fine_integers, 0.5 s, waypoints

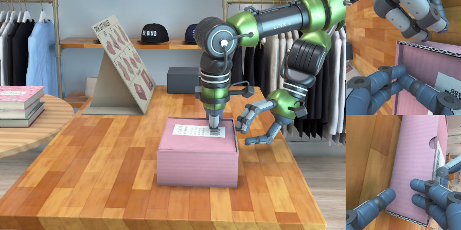R 235 237 49, 58 65 -49, 32 37 87, 20, tips 0 -19 145, 12 18 147, -12 18 147. L 310 259 86, 23 -70 -67, -21 64 -74, 0, tips 0 2 143, 12 -5 146, -12 -5 147. Base. Camera -68 1387 422, 38 -89 -27, -92 -40 0
23475,23701,4876,8623,22833,13356,1999,0,-1926,14522,1152,1763,14678,-1152,1802,14716,31012,25908,8635,-4420,27259,-12066,0,0,188,14277,1152,-538,14640,-1152,-509,14688,0,0,0

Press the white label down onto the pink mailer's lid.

23627,23776,4815,8644,22874,13316,2026,0,-1868,14540,1151,1786,14687,-1151,1832,14702,37627,28672,8388,-4240,27093,-12497,0,0,519,14331,1151,-396,14583,-1152,-325,14616,28,4,-5
